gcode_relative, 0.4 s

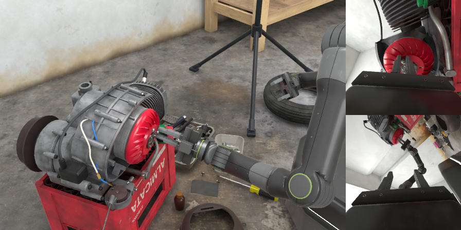R 456 -36 315, -21 95 23, -67 3 -74, 58. L 437 550 405, 86 48 19, -6 46 -88, 12. Camera -332 1044 1117, 67 -47 -58, -60 -80 -4

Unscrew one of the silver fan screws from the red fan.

T1 G91 G1 X0.0 Y-0.1 Z0.0
T2 G91 G1 X-1.2 Y-0.7 Z6.6 A-40.0 B-24.0 C-0.8 S8.1
